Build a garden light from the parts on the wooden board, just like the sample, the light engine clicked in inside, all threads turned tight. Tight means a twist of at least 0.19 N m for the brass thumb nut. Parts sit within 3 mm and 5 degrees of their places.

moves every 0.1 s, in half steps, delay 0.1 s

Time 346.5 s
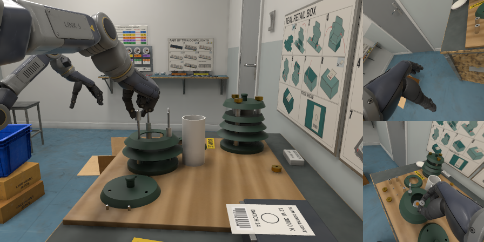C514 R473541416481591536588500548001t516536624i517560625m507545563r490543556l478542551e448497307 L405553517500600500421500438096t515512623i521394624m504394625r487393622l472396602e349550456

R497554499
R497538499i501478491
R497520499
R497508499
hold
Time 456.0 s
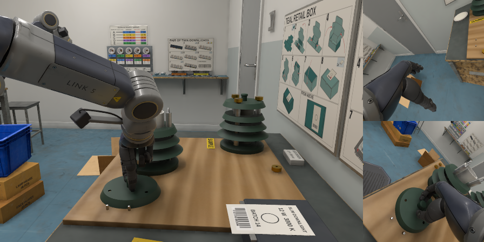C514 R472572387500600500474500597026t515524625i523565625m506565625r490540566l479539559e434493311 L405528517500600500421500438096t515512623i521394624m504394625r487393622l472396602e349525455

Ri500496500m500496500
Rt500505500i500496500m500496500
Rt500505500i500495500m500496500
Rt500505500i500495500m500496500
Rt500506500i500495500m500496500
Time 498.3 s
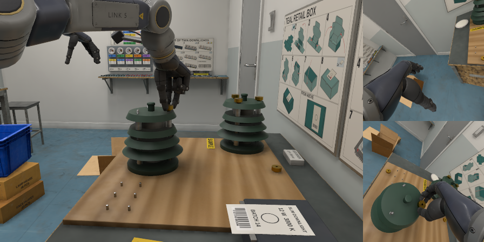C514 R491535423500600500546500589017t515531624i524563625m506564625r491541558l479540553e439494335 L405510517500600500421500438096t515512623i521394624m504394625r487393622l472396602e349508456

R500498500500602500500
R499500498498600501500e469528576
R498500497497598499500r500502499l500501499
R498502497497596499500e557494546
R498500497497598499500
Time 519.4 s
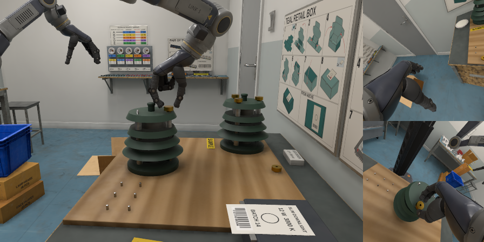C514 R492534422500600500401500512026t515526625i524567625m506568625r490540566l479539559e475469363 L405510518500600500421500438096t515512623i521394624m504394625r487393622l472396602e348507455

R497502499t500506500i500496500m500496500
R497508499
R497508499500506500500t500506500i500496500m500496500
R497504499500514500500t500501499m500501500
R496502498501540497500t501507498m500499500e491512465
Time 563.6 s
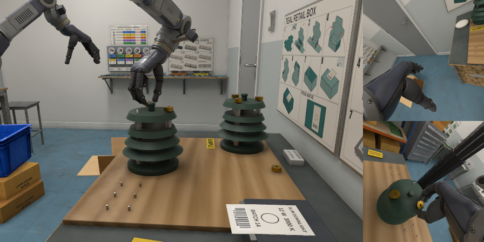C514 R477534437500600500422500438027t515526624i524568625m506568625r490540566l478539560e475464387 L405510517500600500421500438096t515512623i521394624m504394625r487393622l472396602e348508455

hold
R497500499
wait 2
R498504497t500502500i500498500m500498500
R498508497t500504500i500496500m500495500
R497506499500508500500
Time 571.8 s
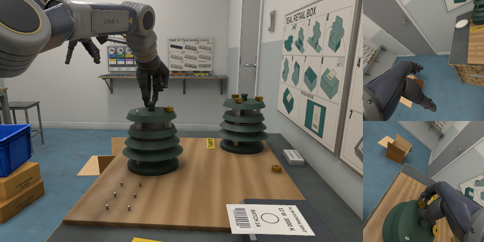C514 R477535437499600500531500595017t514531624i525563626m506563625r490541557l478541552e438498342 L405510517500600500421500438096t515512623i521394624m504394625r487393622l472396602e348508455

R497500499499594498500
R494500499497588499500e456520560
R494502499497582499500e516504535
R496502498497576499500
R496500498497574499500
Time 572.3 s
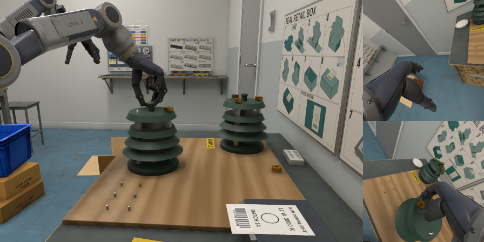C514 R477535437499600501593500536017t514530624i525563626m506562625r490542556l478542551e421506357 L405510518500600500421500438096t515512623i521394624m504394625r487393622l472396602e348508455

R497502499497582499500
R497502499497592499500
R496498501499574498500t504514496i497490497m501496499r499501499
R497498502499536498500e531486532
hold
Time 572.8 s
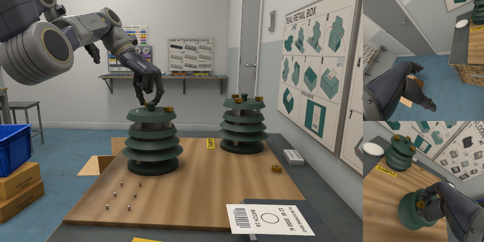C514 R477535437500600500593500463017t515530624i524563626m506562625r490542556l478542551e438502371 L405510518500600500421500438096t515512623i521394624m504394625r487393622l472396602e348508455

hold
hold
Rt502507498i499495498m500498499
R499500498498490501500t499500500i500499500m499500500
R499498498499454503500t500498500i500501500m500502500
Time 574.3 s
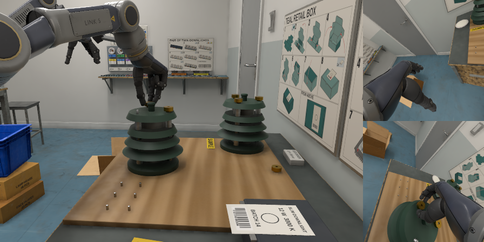C514 R477534437500600499542500591028t515525624i524568625m506568625r490541561l478540555e434500345 L405510518500600500421500438096t515512623i521394624m504394625r487393622l472396602e348507455

R501498497499400503500i500499500r500500502l500500502
R500496500500398500500r500500502l500500501
R501496502501398502500r500500502
R501496502501400502500r500500502
R498496501500400500500
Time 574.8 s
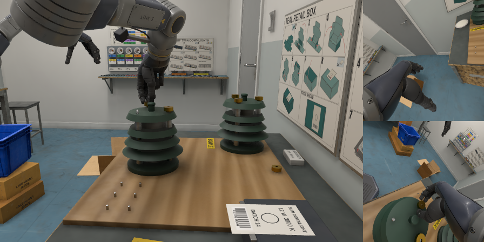C514 R477535436500600499450501586027t515526624i524568625m506568625r490541564l478539559e460484346 L405510517500600500421500438096t515512623i521394624m504394625r487393622l472396602e348507455

R498496501500400500500
R498498501500400500500e548450595
R497498499500400500500
R497498499500400500500
R498498501500400500500
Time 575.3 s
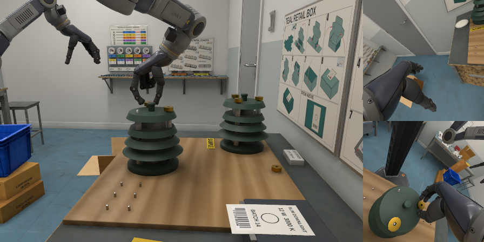C514 R477534436500600500400500508026t515526624i524567625m506568625r490541566l478539559e474471370 L405510517500600500421500438096t515512623i521394624m504394625r487393622l472396602e348508455

R497498499500400500500e504462582
R497498499500420500500
R499498498500460500500
hold
R501500497
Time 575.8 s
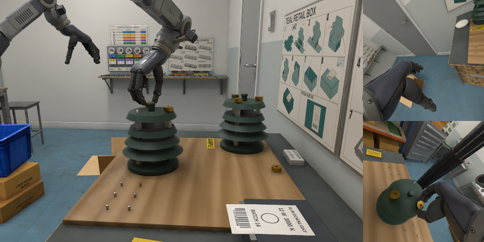C514 R477534437500600500421500438026t515526624i524567625m506568625r490541566l478539559e475464387 L405510518500600500421500438096t515512623i521394624m504394625r487393622l472396602e348508455

hold
hold
R497504499t500505500i500496500m500495500
R499508498
R499506498500508500500t500505500i500495500m500495500
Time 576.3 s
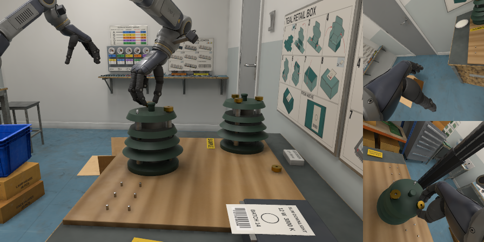C514 R477535437500600500421500438025t515527624i524567625m506567625r490541566l478539559e475464387 L405510517500600500421500438096t515512623i521394624m504394625r487393622l472396602e348508455

R498502497500524500500t500501500i500499500m500499500
R498500497502558499500t501506498i500498499m500497498
R498500497499592498500t501511497i499496499m500495498r500500497l501500497e501526432
R499500496500606500500t502512497i499496499
R499498496500608500500t503512497i499495499r500500497e483540401
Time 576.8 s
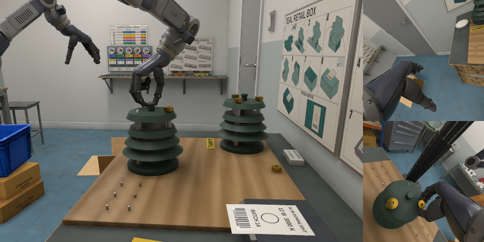C514 R477536437500600500403500476018t514530624i524564625m506563625r490541565l479539559e475468379 L405510518500600500421500438096t515512623i521394624m504394625r487393622l472396602e348508455

R497498495500610500500t504513496i499494498m499495498r500500497l501500498
R497500495500610500500l501501498e454548398
R498500497502608499500r500500497l500500498
R495500496502608499500i499493498r500501497l500500498
R495500496500610500500l500500498e423550431
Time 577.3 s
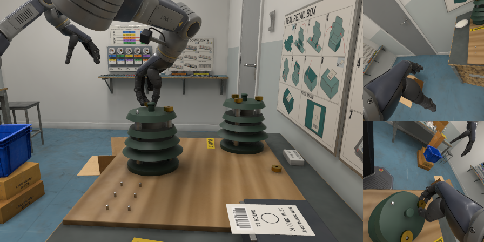C514 R478536437500600499430501571017t514531624i524564625m506563625r490540560l479540555e465481352 L405510517500600500421500438096t515512623i521394624m504394625r487393622l472396602e348508455

R496500498500608500500t504512497m500494498r500501497l500501498
R496500498500606500500
R494500499499604498500
R496500501499604498500r500501499l500501499
R496498501499604498500
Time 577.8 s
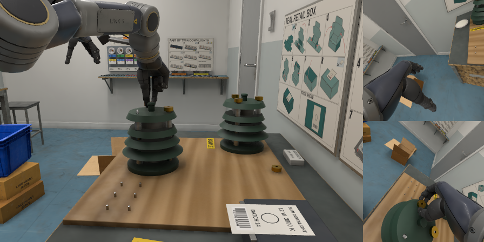C514 R477536436499600500524501597017t514532624i524564625m506563625r490541557l478540552e441496341 L405510517500600500421500438096t515512623i521394624m504394625r487393622l472396602e348508456

R497498499499596498500
R497498499499588498500
R497500499499584498500e479512552
R496500498499580498500
R497500499499576498500
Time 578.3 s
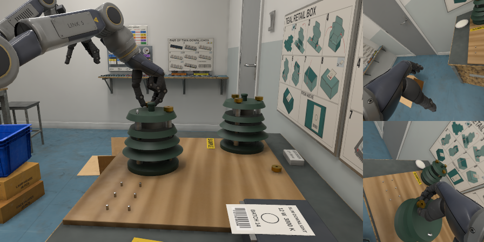C514 R477536436499600500590501543017t515531624i524564625m506562625r490542556l478541551e420506357 L405510518500600500421500438096t515512623i521394624m504394625r487393622l472396602e349508456

R499500498497580499500
R499500498497588499500e587478560
R500498500499586498500t502513496m500497499r499501499
R498496501499552498500
R499498498500518500500
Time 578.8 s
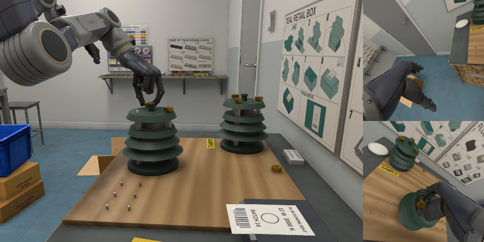C514 R477536437500600500594500467017t515531624i524564625m506562625r490542556l478541551e438502370 L405510518500600500421500438096t515512623i521394624m504394625r487393622l472396602e348508455

R501498497
hold
Rt502509498i499495499m500497499
R499498498500496500500t501503500i500498500m500499500
R501498497500486500500t500499500i500501500m500501500
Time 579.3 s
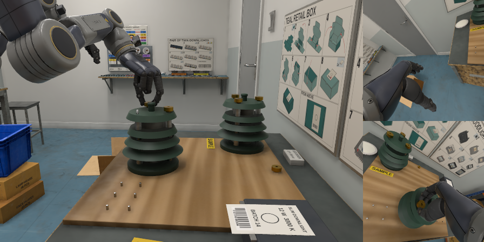C514 R477536437500600500591500459017t514531624i524564625m506563625r489543556l478541551e439502372 L404510517500600500421500438096t515512623i521394624m504394625r487393622l472396602e348508455

R501498497500452500500t500498500i500502500m500502500
R498498497501418502500t500497500i500504500m500504500e447518434
R497496495501408502500i500503500
R496494498502410499500i500501500
R497494499502412499500m500501500r500499502l500499502e431510469
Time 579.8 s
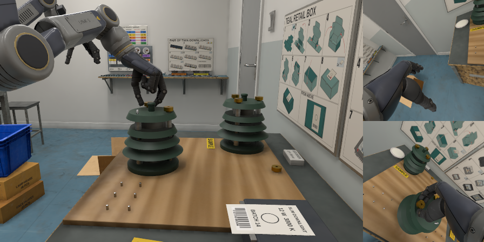C514 R477535436499600499599501510025t514527625i524568626m506566625r489543556l478541551e428505361 L405510517500600500421500438096t515512623i521394624m504394625r487393622l472396602e348508455

R498494501502412499500t500499500r500498506l501498505
R501496502502410499500e531484449
R502500499500404500500r500499504l501499504
R500502493500400500500r501499503l500500503
R500500493501400502500t501500500r501499503
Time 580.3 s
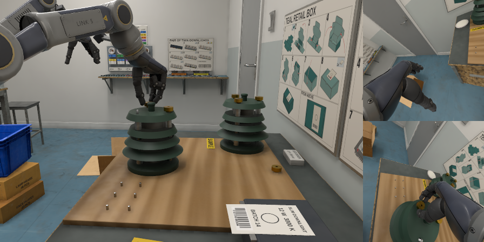C514 R477534437500600499556501583026t514526625i524567626m506567625r490541562l479539556e428503348 L404510518500600500421500438096t515512623i521394624m504394625r487393622l472396602e348508455

R499500496501400502500m501501500r500500502l500500502
R500498500501400502500r500500502
R498496501501400502500
R498496501501400502500r500500501
R498496501500398500500
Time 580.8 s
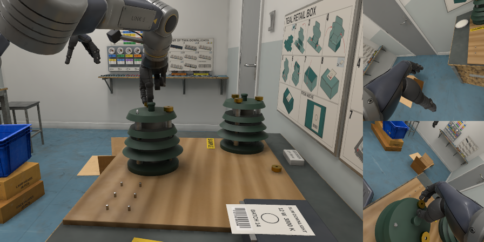C514 R477535436500600500465501594027t515526625i524568626m507568625r490540565l478539559e456486344 L405510517500600500421500438096t515512623i521394624m504394625r487393622l472396602e348508455

R498496501500398500500
R498496501500400500500
R498498501500400500500e547450596
R498498501500400500500
R498498501500400500500l501500501
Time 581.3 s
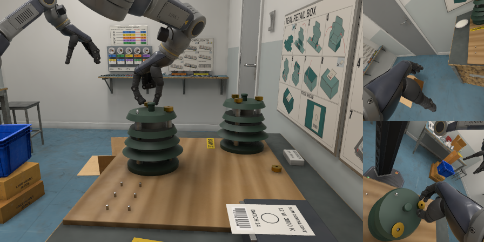C514 R477535436500600500403500525027t515526625i524568626m507568625r490540566l478539559e473474365 L405510517500600500421500438096t515512623i521394624m504394625r487393622l472396602e348508455

R497498499500400500500e510460592
R497500499500400500500
R497498499500424500500
R497498499500464500500
hold
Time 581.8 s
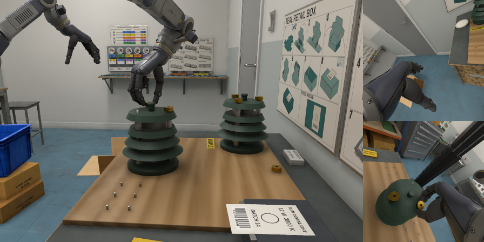C514 R477534437500600500420500441027t515526625i524568626m507568625r490540566l479539560e475465387 L405510518500600500421500438096t515512623i521394624m504394625r487393622l472396602e348507455

hold
hold
hold
R499504498t500506500i500494500m500495500
R499508498500502500500
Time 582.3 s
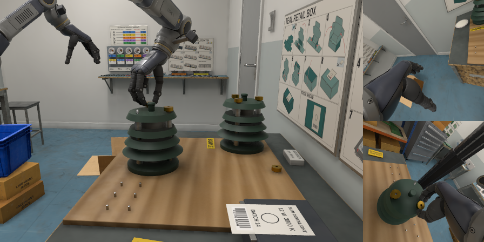C514 R477534437500600500422500438027t515526625i524568626m507568625r490540566l479539560e475464387 L405510517500600500421500438096t515512623i521394624m504394625r487393622l472396602e348507455

R498506497500510500500t500506500i500494500m500495500
R498502497500524500500t500502499i499499499m500499499
R499500498500558500500t501508498i499497499m499497499r500500499l500500499e503512465
R499500498499592498500t502514496i499495498m499495498r500500497l500500497
R498500497500606500500t502516495i499493498m499493497e495536412
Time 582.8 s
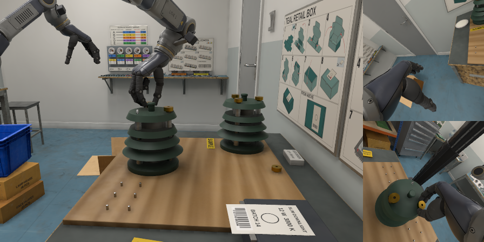C514 R477536437500600500410500457019t515529625i524563625m507565625r490540566l479539560e475466383 L405510518500600500421500438096t515512623i521394624m504394625r487393622l472396602e348507455

R498500497502608499500r500500497l501500497
R498500497502608499500r500500497l501501498
R498500497500608500500i498493498m500493498l501501498e455546400
R498500497500608500500r500500497l500500498
R498500497500608500500
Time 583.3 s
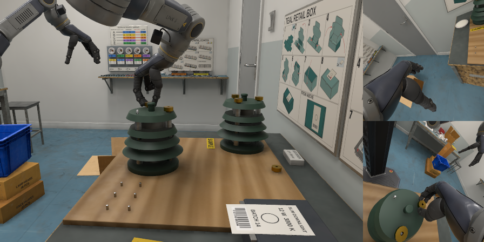C514 R477536436500600500417500555017t514532624i524562625m506565625r490540561l479540555e469478357 L405510517500600500421500438096t515512623i521394624m504394625r487393622l472396602e348508455

R499500498499608498500t503513496i499492498r500501497l500500498e424548433
R499502498499608498500
R499502498500606500500
R497500499500604500500r499501498l500501498
R497500499499602498500
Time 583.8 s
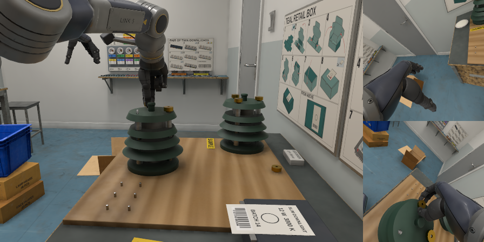C514 R477536436500600500504500600017t515532624i524563626m506564625r491541558l479540553e447492341 L404510517500600500421500438096t515512623i521394624m504394625r487393622l472396602e348508455

R499500498499602498500
R499500498499598498500t501513496r500502499l500501499
R499500498497590499500
R498500497497584499500e487510549
R498502494497578499500
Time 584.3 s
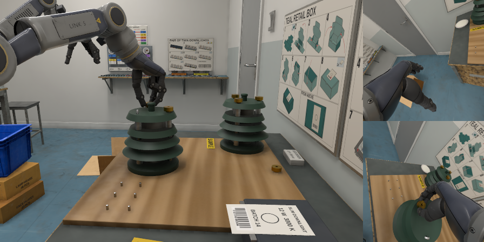C514 R477536437500600501583500556017t515531624i524562625m506563625r490543556l478542551e419506355 L404510518500600500421500438096t515512623i521394624m504394625r487393622l472396602e348508456

R499502496498576501500
R499502496498580501500
R499500496497588499500
R499500496499586498500e571476568
R498498497500552500500
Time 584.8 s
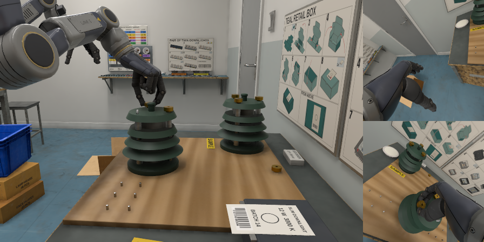C514 R477536437500600500598500482017t515531624i524562626m506563625r490543555l478542551e434504367 L405510518500600500421500438096t515512623i521394624m504394625r487393622l472396602e348508455

R499498496498518501500
hold
hold
R499498496501498502500t501510497i498494498m500496498
R499498496501488502500t500503499i500498499m500499499
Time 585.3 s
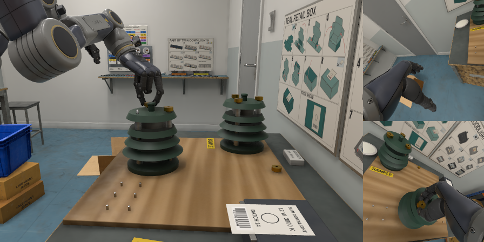C514 R477536437501600499591499459017t515531624i524562626m506563625r490543555l478542551e439502372 L405510518500600500421500438096t515512623i521394624m504394625r487393622l472396602e348508455

R499498496500454500500t500499500i500501500m500501500
R498498494500420500500t499498500i500502500m500503500
R497496495501408502500t499497500i500504500m500504500e426520436
R496496498501408502500
R498496501502408499500i500502500e429510468
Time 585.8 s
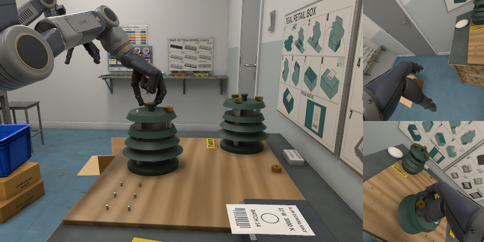C514 R477535436499600499600501507023t515527624i525565626m506566625r490543555l478542551e429505361 L405510517500600500421500438096t515512623i521394624m504394625r487393622l472396602e348508455

R499494503503408498500
R499494503503408498500e522488450
R498496501502404499500i500501500r500499501l500500501
R499500496500398500500r500498504l500498504
R499498496501396502500i499500500l501497504
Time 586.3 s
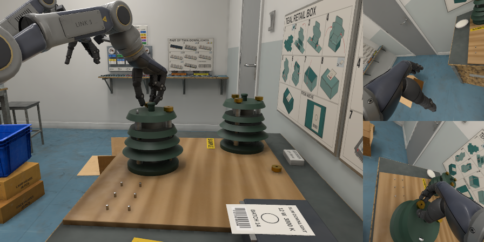C514 R477535437500600499558501582026t515526624i525568626m506567625r490543556l478542551e428503348 L404510518500600500421500438096t515512623i521394624m504394625r487393622l472396602e348508456

R501498497502396503500m501500500r500498506l500499504
R498496501502394503500l501500502
R498496501503392501500r500500504
R498496501503392501500r500500502l500500502
R498496501501392502500r500500502l500500502
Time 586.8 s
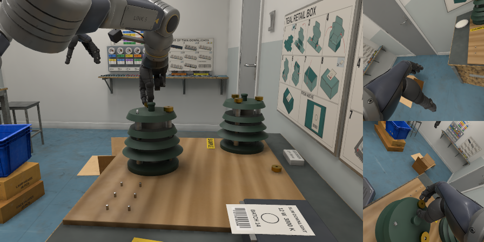C514 R477535436501600499462502593026t515526624i524568626m506568625r490540563l479540556e457486344 L405510517500600500421500438096t515512623i521394624m504394625r487393622l472396602e348508455

R498496501501390502500
R498496501501392502500
R498496501501426502500l501499501e534460573
R498498501500470500500
hold
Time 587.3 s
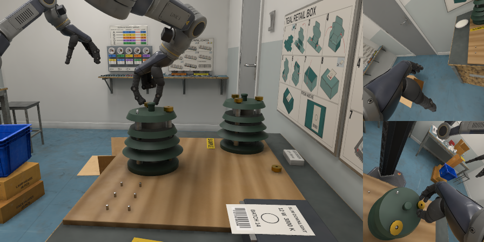C514 R477534436500600500403500524026t515526624i524568626m507568625r490540565l478540558e473473366 L405510518500600500421500438096t515512623i521394624m504394625r487393622l472396602e348508455

Rr500500501l500500501
Rt500501500i500497500m500499500
R498502501t500505500i500494500m500496500
R495506503i500494500m500496500
R495506503500506500500t500504500i500495499m500495500
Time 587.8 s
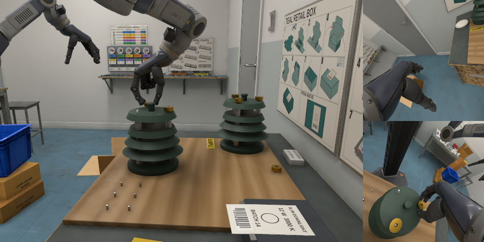C514 R477535436500600500402500522023t515527624i524565626m507566625r490540566l479539559e473473367 L405510517500600500421500438096t515512623i521394624m504394625r487393622l472396602e348507455

R497504499500516500500t500502499i500498499m499500500
R499502498502546499500t500508498i499497499m500499499r500500499l500500499
R499502498502582499500t501514496i499495498m500496498r500500497l501500497e464538423
R496500498500602500500t502515496i499493498m500494498
R496500498500606500500i499492498r500500497l501501497
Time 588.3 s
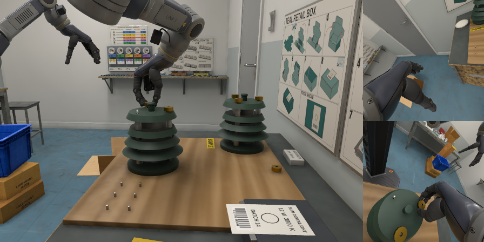C514 R477536437500600500416500555018t514530624i524562625m506564625r490540565l479539558e469478357 L405510517500600500421500438096t515512623i521394624m504394625r487393622l472396602e348507455

R496500498500606500500r500500497l501501498e424548433
R496500498499606498500t504513496l500500498
R496502501499604498500r500500497l500500498
R496502501500602500500
R496500501500602500500r500501497l500501498
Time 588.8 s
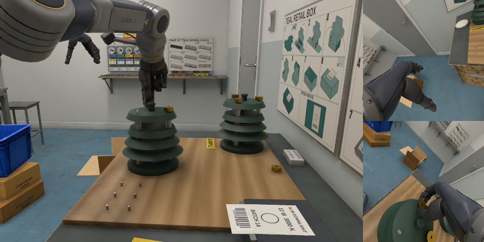C514 R477536437500600499502501600017t514531624i525562625m506564625r490540560l479540554e447492341 L405510517500600500421500438096t515512623i521394624m504394625r487393622l472396602e348507455

R497500499499602498500
R497500499499598498500
R497500499497590499500t504513497r499501498l500501499
R494500499497584499500e476514554
R496502498497578499500
